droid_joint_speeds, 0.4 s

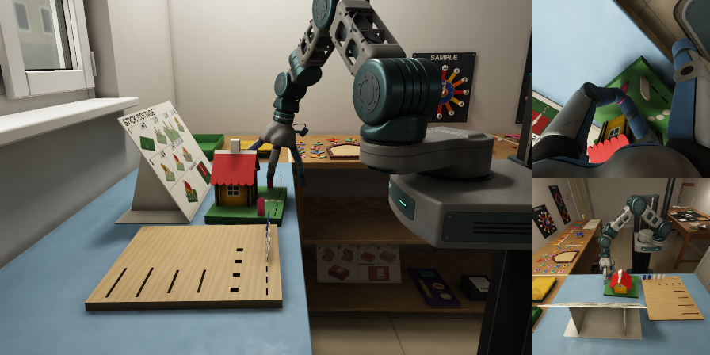R joints -30 97 44 91 -15 39 -145, 449 -310 66, 22 0 -97, 4 100 1, 0, tips 0 -7 156, 98 0 156, 0 8 156, -98 0 156. Torso joints 580. Base. Camera 376 774 382, 8 -95 -29, -100 -8 -1

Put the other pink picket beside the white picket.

[0.00, 0.00, 0.00, 0.00, 0.00, 0.00, 0.00, 0.97, 0.000, -0.028, 0.009, 0.000, 0.000, 0.000, 0.000, 0.038, 0.018, 0.000, 0.000, 0.000, 0.000, 0.000, 0.000, 0.000]
